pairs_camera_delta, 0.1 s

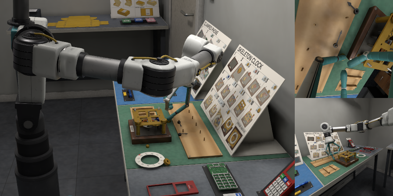R 83 76 1540, -31 90 31, -95 -29 -12, 9, tips 0 1 200, 14 8 146, -14 8 146. Camera 683, -1 -92 -38

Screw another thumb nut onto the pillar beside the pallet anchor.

position x=-1 y=+1 z=+9 rotation rx=+0.0 ry=+0.1 rz=+0.0 grip=+5 thumb thumb_x=+0 thumb_y=-9 thumb_z=+4 index index_x=+0 index_y=+0 index_z=+1 middle middle_x=+0 middle_y=+0 middle_z=+0
